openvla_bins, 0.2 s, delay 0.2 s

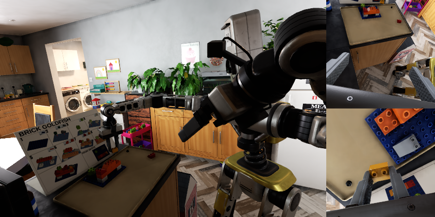R -265 213 930, 7 97 24, -76 21 -62, 30. L 90 36 358, -35 52 78, 82 -23 52, 110. Base. Camera 1413, -7 -97 -25

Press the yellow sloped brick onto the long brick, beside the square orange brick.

131 130 121 130 155 135 0 128 128 128 128 128 128 255 128 128 128
